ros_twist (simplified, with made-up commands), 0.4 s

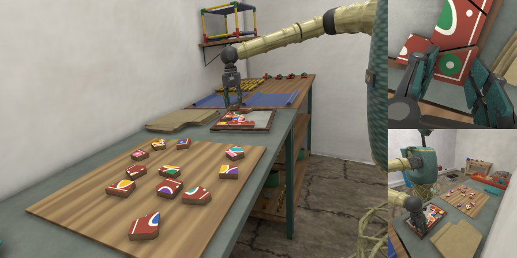R 636 -579 66, 0 -1 -100, 100 -1 0, 49. Base. Camera 328 579 344, 41 -86 -31, -91 -38 -13

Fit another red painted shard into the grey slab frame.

twist: {linear: {x: -0.001, y: 0.001, z: -0.024}, angular: {x: 0.00, y: 0.00, z: 0.00}}
gripper: {position: 0.038}
cmd_vel: {linear: {x: 0.000, y: 0.000}, angular: {z: 0.000}}
